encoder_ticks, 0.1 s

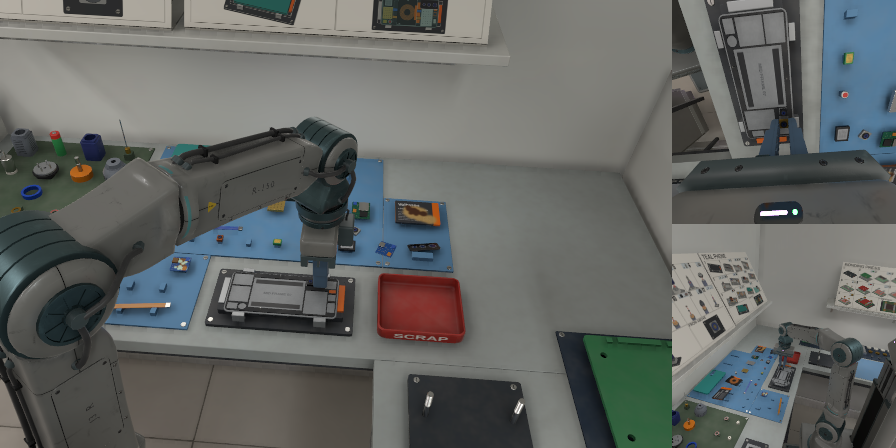R joints 30 -2 -16 106 -1 76 -126, 318 -274 38, 0 0 -100, 99 -17 0, 12. Torso joints 184. Base. Camera -253 -221 666, 73 -9 -67, -10 -99 3
2389,2030,1862,3252,2041,2908,610,12,184,0,0,2048

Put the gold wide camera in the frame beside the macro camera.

2389,2031,1862,3260,2041,2899,610,9,184,0,0,2048
